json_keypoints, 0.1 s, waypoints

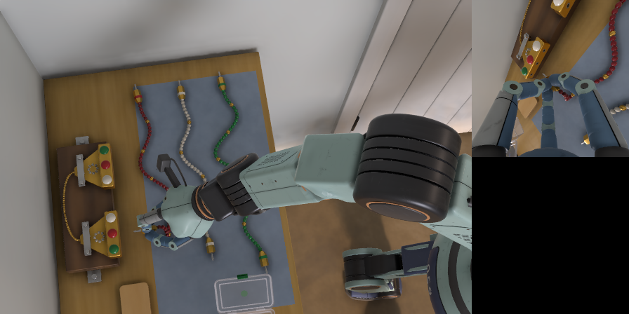R 543 -146 52, 66 4 -75, -75 -4 -67, 1, tips 0 -6 142, 10 0 145, -10 0 145. Base. Camera 429 124 1299, -4 -29 -96, -99 10 1
{"arm": {"points": [462.8, -151.6, 141.1, 550.6, -146.1, 58.8, 534.6, -146.9, 44.5], "thumb": [0.0, -6.0, 142.3], "index": [10.0, 0.2, 144.7], "middle": [-10.0, 0.2, 144.8]}, "base": [0.0, 0.0, 0.000]}

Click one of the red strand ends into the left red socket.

{"arm": {"points": [471.7, -153.1, 134.3, 565.0, -148.1, 56.9, 537.8, -149.4, 32.6], "thumb": [0.0, 7.9, 133.3], "index": [-17.0, -9.9, 124.7], "middle": [17.9, -10.4, 123.3]}, "base": [0.3, 0.6, 0.000]}
